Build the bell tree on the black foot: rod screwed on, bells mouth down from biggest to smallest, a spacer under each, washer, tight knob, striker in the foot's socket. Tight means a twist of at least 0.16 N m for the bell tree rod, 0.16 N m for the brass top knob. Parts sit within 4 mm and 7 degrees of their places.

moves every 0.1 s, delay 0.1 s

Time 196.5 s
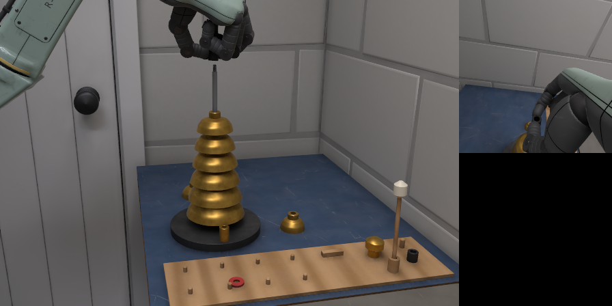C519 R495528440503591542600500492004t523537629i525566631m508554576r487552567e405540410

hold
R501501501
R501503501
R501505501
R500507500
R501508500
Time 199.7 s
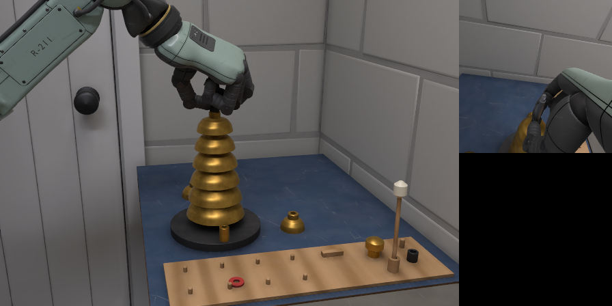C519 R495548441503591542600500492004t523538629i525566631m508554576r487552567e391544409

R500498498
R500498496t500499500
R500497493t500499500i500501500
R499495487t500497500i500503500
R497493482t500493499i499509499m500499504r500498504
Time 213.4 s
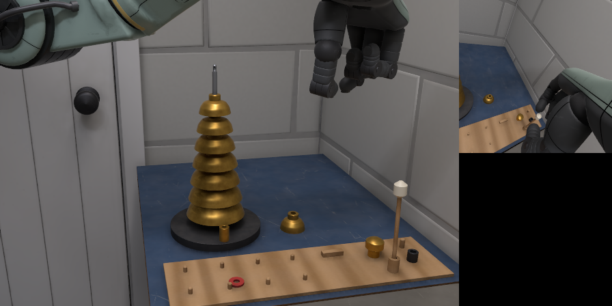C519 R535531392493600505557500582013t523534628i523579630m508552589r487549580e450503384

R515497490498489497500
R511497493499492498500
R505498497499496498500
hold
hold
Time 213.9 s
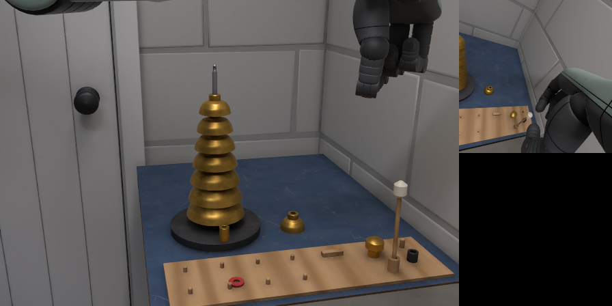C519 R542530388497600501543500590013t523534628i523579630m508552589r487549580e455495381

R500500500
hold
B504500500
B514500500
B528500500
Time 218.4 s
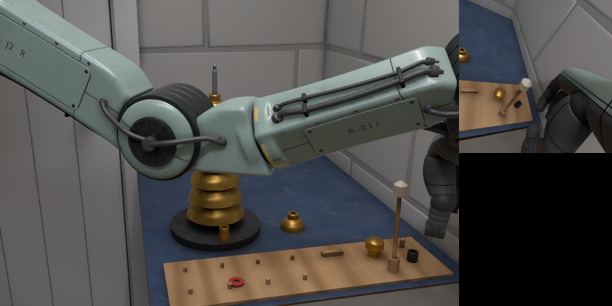C519 R569577396498600501543500590013t523534628i523579630m508552589r487549580e482541389

R501514515501497502500
R502517518501496502500
R504519521501496501500
R505519522500497501500
R503517520500498501500
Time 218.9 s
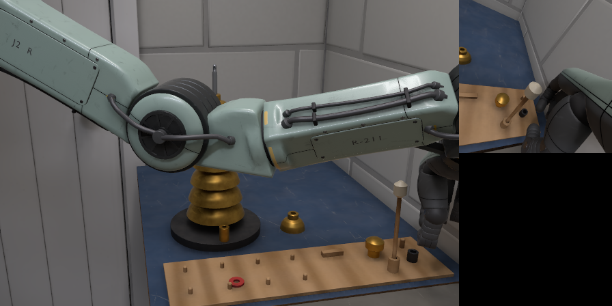C519 R571586406494600502537500593013t523534628i523579630m508552589r487549580e485540394

R502514517
R501510511
R500506507
hold
R500501501
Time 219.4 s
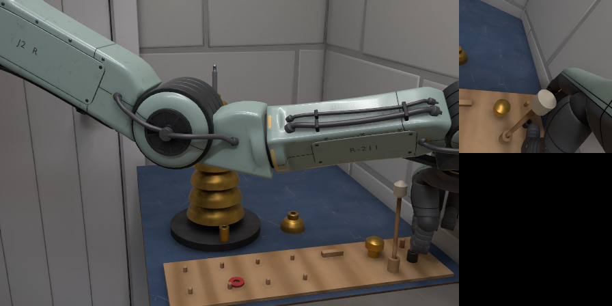C519 R571591412494600502536500593013t523534628i523579630m508552589r487549580e485541397

R500500500
hold
R500501500
R500506501500499500500t500502500i501498499m500500499r500500499
R500511502t499501500i500499500m500500501r500499500
R501513502t500502500i500498500m501500500r500500499
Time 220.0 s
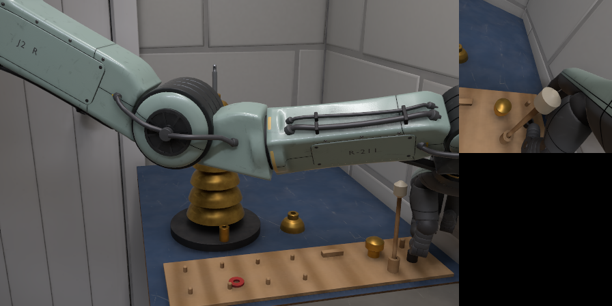C519 R571594413494600502535500594011t523535628i524578630m508552589r487548579e485541398

R500513501t500499500i500500501m500500501r500500501
R500511500
R500509500
R500504500
hold
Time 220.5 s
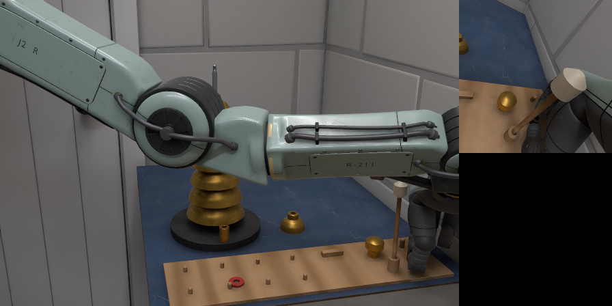C519 R571599413494600502535500594012t522534628i524578631m508552590r487548580e485541398

Rr500500499
hold
Rt500501500i500498499
Rt500505501i500494500
hold
Ri501495500
Rt500502500i501494500
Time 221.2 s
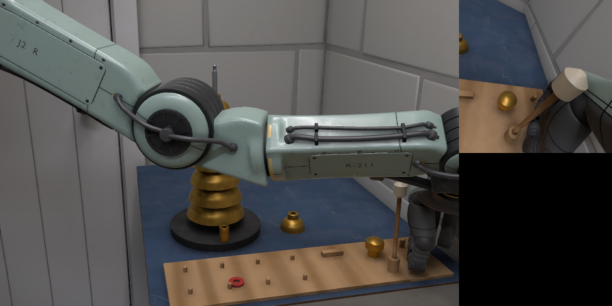C519 R571599413494600502535500594005t522538629i524573631m508552590r487548579e485541398

hold
Rt500498499i500499499
Rt500502497i500497497m500500498r500500498
Rt501506496i501494496m500499496r500500496
Rt501508497i501494497
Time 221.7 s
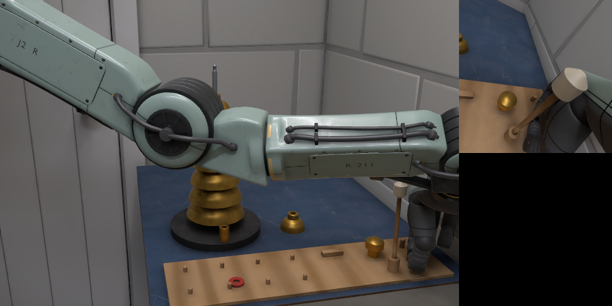C519 R571599413494600502535500594003t522539628i524569630m508552588r487548578e485541398

R500499500t501508497i501492497m500500496r500500496
R500496500t501508498m500500496r500500497
R500492500m500500496r500500497
R500489499t501508497m500500496r500501497
R500486496m500500496r500501497
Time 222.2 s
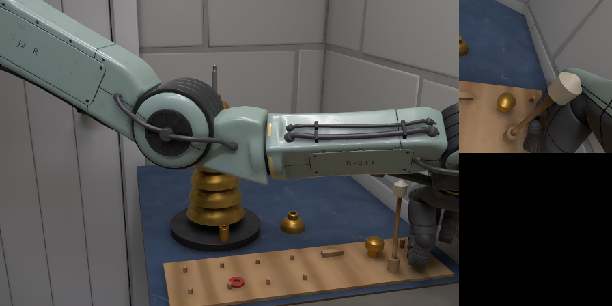C519 R571597413494600502535500594001t522540628i524568630m508552582r487549572e485541398

R499484490
R498484485m500501497r500501497
R497489485
R498495487
R499499492m500501498r500502499
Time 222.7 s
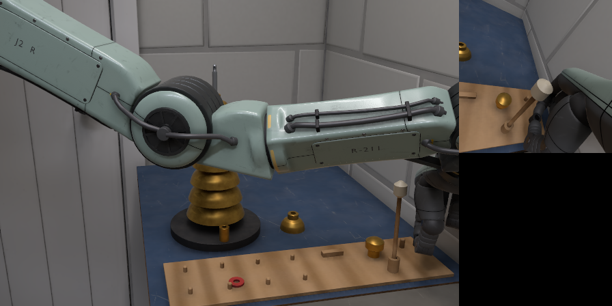C519 R570590406494600502535500594002t522540628i524568630m508553577r487550568e485539394

R500500498
hold
hold
hold
R500497500
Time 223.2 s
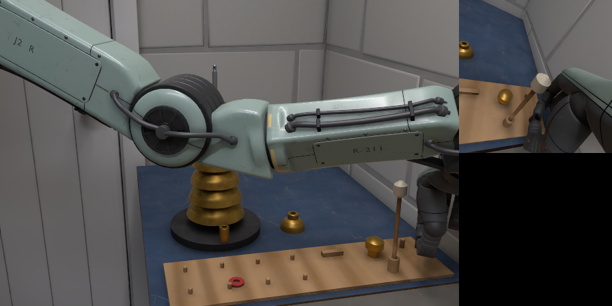C519 R570589405494600502535500594002t522540628i524568630m508554575r487552567e485539394

R500493500e500494500
R500488500e499488500
R500484500e499483500
R500481500e500482500
R500477500e500482500
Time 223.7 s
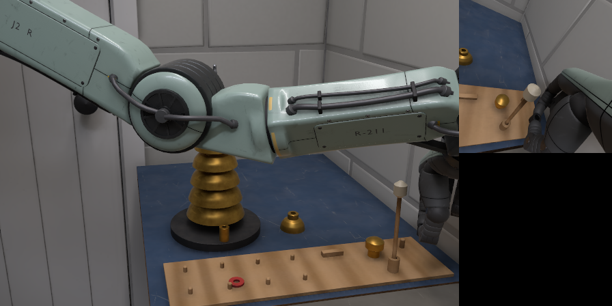C519 R570582405494600502535500594002t522540628i524568630m508554575r487552567e485532394

R500478501e500483500
R500483501e499483500
R499484500e499482500
R499482500e499481500
R500480500e500480500
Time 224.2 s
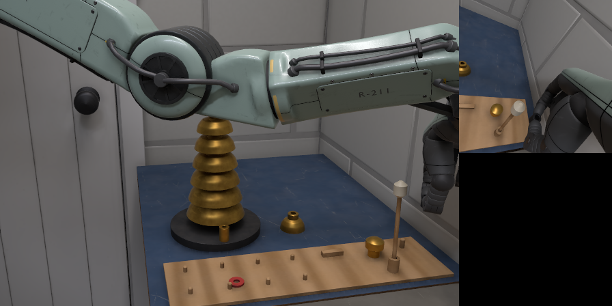C519 R570571405494600502535500594002t522540628i524568630m508554575r487552567e485522394

R500479500e500481500
R500482500e500482500
R500483500e499482500
R500481500e500481500
R500480500t501508497i502491495e500481500
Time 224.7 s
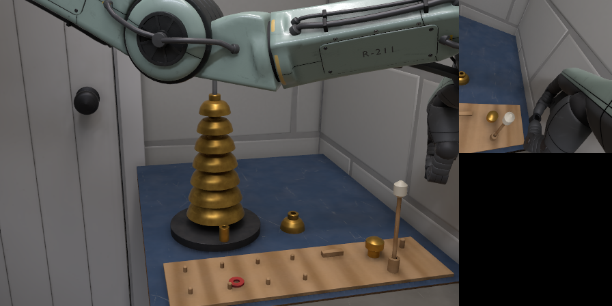C519 R570560405494600502535500594002t522540628i524568630m508554575r487552567e485512394

R500481500e499482500
R500484500e499483500
R500484500e499483500
R500483500e499483500
R500482500e499483500
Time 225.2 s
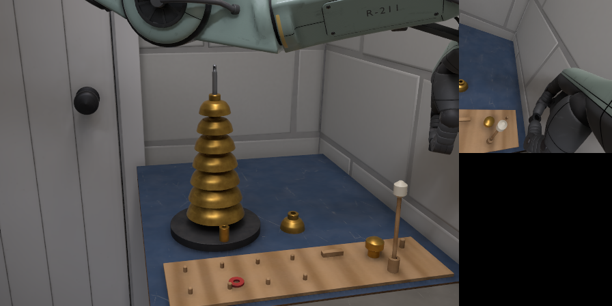C519 R570550405494600502535500594002t522540628i525568630m508554575r487552567e485502394

R500482500e499483500
R500483500e499483500
R500484501e499483500
R500483501e499483500
R500483500e499483500
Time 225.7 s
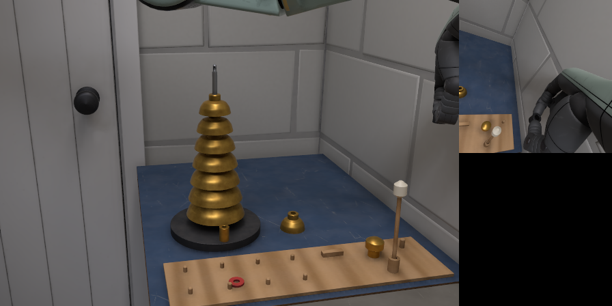C519 R571540405494600502535500594002t522540628i525568630m508554575r487552567e485492394

R499483500e499483500
R499481500e499481500
R500480500e500480500
R500481500e500481500
R500485500e499482500
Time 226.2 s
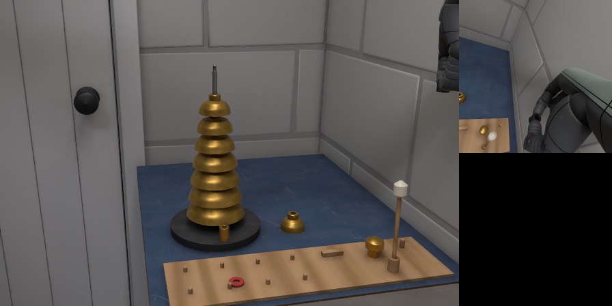C519 R570530405494600502535500594002t522540628i525568630m508554575r487552567e485482394

R500489500e499483500
R500493500e499489500
hold
hold
Rt502507498
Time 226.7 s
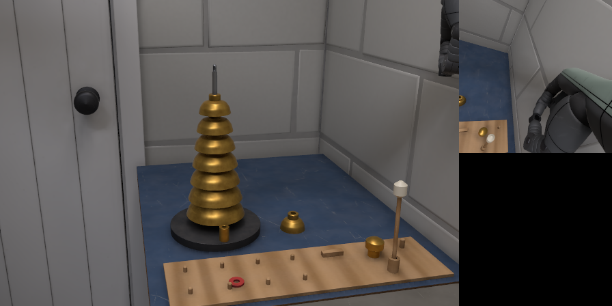C519 R570527405494600502535500594002t522540628i525568630m508554575r487552567e485477394

hold
hold
B498500500
B490500500
B476500500
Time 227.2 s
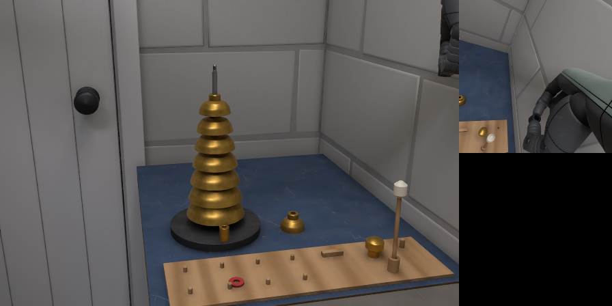C519 R569528405493600502535500594002t523539628i525568630m508554575r487552567e483477393

B463500500
B456500500
B455500500
B459500500
B469500500
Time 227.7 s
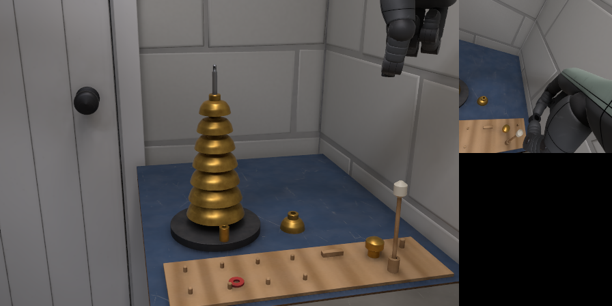C519 R546526398494600502535500594002t523539628i525568630m508554575r487552567e461477387

B483500500
hold
hold
hold
hold
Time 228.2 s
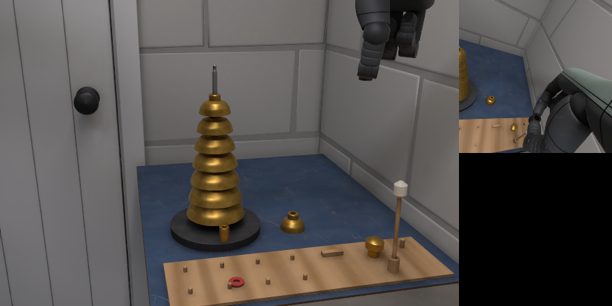C519 R543528398494600502535500594002t523539628i525568630m508554575r487552567e457477386

hold
hold
hold
hold
hold
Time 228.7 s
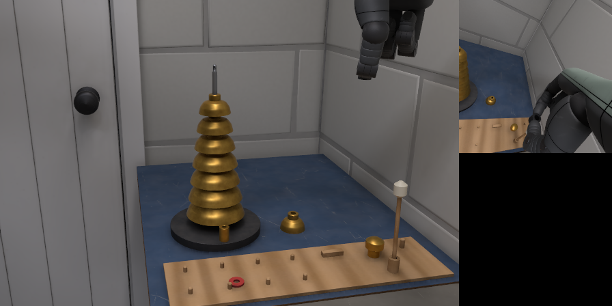C519 R543527398494600502535500594002t523539628i525568630m508554575r487552567e457477386

hold
R494498504500502500500
R489497509500504500500
R485497514500505500500
R481496517500506500500
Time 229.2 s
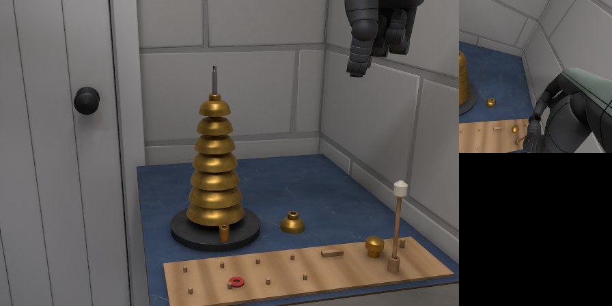C519 R539526401494600502540500592002t523539628i525568630m508554575r487552567e452485388

R477496520500508500500
R475495521500509501500
R474495522501509501500
R472494525501510501500
R469494528500510501500
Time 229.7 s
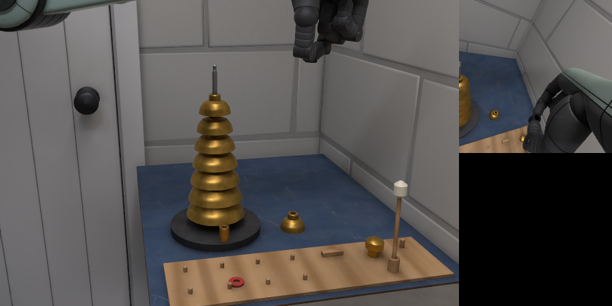C519 R525523413495600504556500583002t523539628i525568630m508554575r487552567e438503396

R467494530500511501500
R464494532500513501500
R463494533500513501500
R463496532501512501500
R467501529501511501500
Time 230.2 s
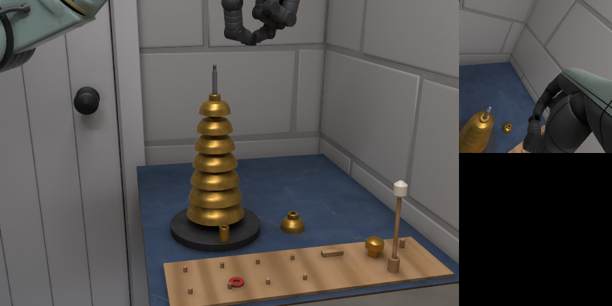C519 R505520431496600505574500567002t523539628i525568630m508554575r487552567e421516406

R473506524500510501500
R481510518500507500500
R488514511500504500500
R494515505
R498512501
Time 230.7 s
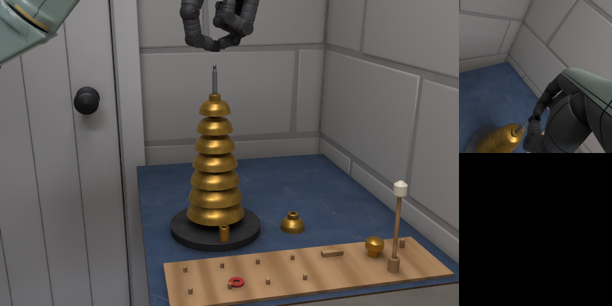C519 R495526440496600505581500558002t523539628i525568630m508554575r487552567e409522410

R500507500
hold
hold
R500500500
R500505500
R501509500
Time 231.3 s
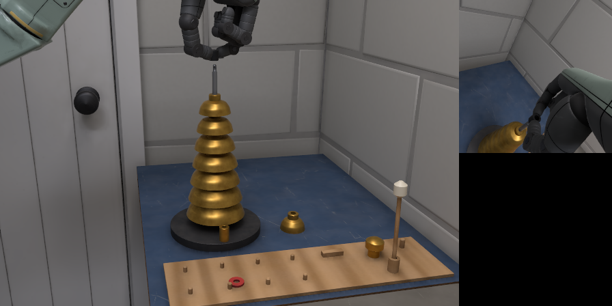C519 R495528440497600505581500558002t523539628i525568630m508554575r487552567e407523410

R502510500
R502508501
R500505501
R498502501
R497500500
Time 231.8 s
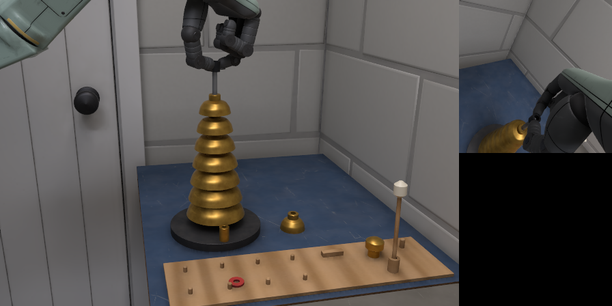C519 R496532440496600505581500558002t523539628i525568630m508554575r487552567e405524410

R498500498
R500500498
R501500498
R502500499
R502501501
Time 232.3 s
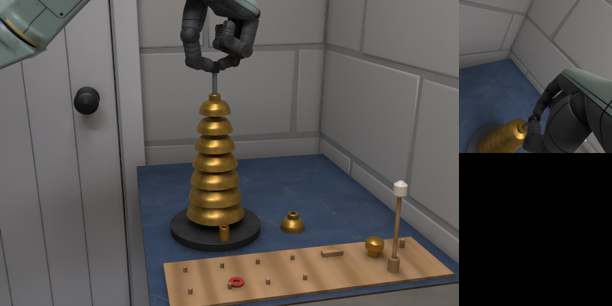C519 R496532439496600505581500558002t523540629i525568630m508554575r487552567e406524410

R500502501
R498503500
hold
hold
hold
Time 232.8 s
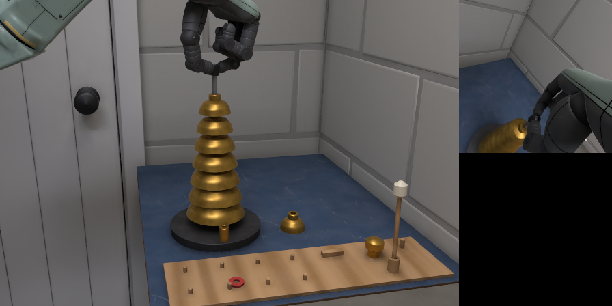C519 R496533440496600505581500558002t523539629i525568630m508554575r487552567e405524410

R500502500503500503500
R500504500507500505500
R500505499510500506500
R500506499511500507500
R500505500509500507500
